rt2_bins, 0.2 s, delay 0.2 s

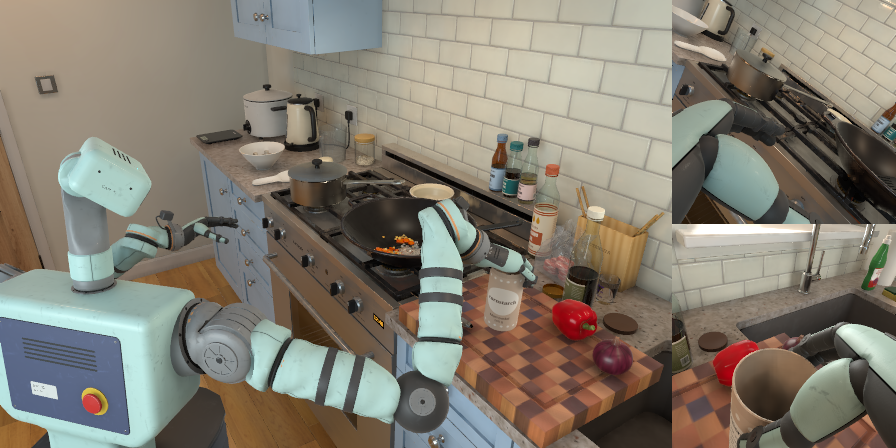R 369 -665 201, 58 -15 -80, -25 -97 -1, 57, tips 13 3 105, 18 72 105, 3 72 105. L 476 -25 172, 23 -95 -21, -97 -24 1, 81, tips 13 10 103, 18 -89 104, 3 -89 105. Camera -519 -593 721, 86 26 -44, 27 -96 -3

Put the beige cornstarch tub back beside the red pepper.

0 125 109 115 129 128 127 122 128 128 128 128 128 128 128 128 128 128 128 128 128 128 128 0 128 128 128 128 128 128 128 128 128
